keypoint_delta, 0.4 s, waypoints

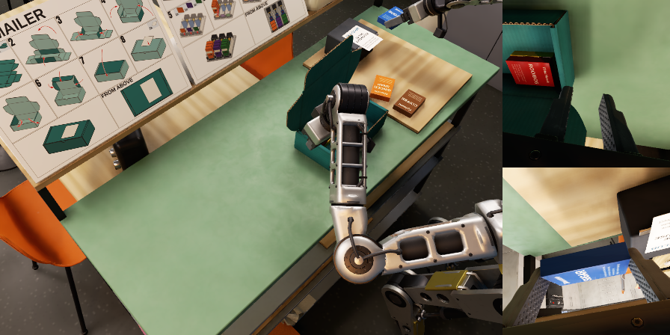R 453 803 1149, -44 72 53, -77 0 -64, 84. L 153 773 637, -14 94 31, -83 6 -56, 30. Base. Camera 925, 0 81 59, 100 0 0

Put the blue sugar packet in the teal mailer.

R465490354485500495503500499 L500500500 B500500500
